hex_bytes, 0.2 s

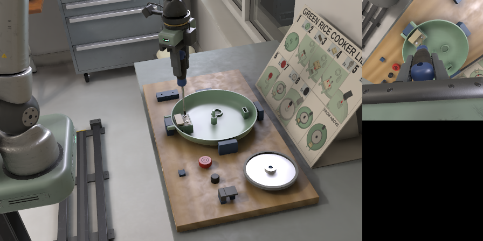R -41 557 975, 1 100 0, 49 -1 87, 33. Camera 778, -4 60 80, 100 7 0

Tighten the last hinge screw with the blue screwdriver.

7FD800816800800800FE7
